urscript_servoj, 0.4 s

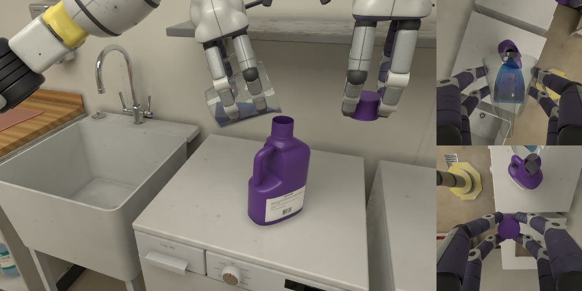R joints 118 15 -94 65 -67 104 -136, 770 -120 377, 0 0 -100, 99 13 0, 27, tips 30 -27 234, 29 26 234, -29 19 233, -29 -20 233. L joints 96 26 -62 84 -89 103 -93, 777 136 346, 18 -26 -95, -88 -47 -4, 106, tips 30 66 234, 29 -66 234, -29 -63 235, -29 63 234. Torso joints 584. Camera 151 -147 597, 76 43 -49, 48 -88 -2
servoj([2.0570, 0.2697, -1.6369, 1.1415, -1.1648, 1.8201, -2.3685]) # right
rq_move(221) # right
set_thumb([0.030, -0.027, 0.234]) # right
set_index([0.029, 0.026, 0.234]) # right
set_middle([-0.029, 0.019, 0.233]) # right
set_ring([-0.029, -0.020, 0.233]) # right
servoj([1.6772, 0.4592, -1.0756, 1.4734, -1.5463, 1.8024, -1.6181]) # left
rq_move(121) # left
set_thumb([0.030, 0.066, 0.234]) # left
set_index([0.029, -0.066, 0.234]) # left
set_middle([-0.029, -0.063, 0.235]) # left
set_ring([-0.029, 0.063, 0.234]) # left
set_torso([0.584])

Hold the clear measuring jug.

rq_move(240) # right
set_thumb([0.027, -0.003, 0.224]) # right
set_index([0.038, -0.011, 0.217]) # right
set_middle([-0.022, 0.000, 0.225]) # right
set_ring([-0.020, 0.002, 0.224]) # right
servoj([1.6958, 0.4613, -1.1025, 1.4662, -1.5291, 1.7941, -1.6203]) # left
rq_move(140) # left
set_thumb([0.029, 0.053, 0.233]) # left
set_index([0.028, -0.045, 0.232]) # left
set_middle([-0.030, -0.042, 0.232]) # left
set_ring([-0.030, 0.042, 0.232]) # left
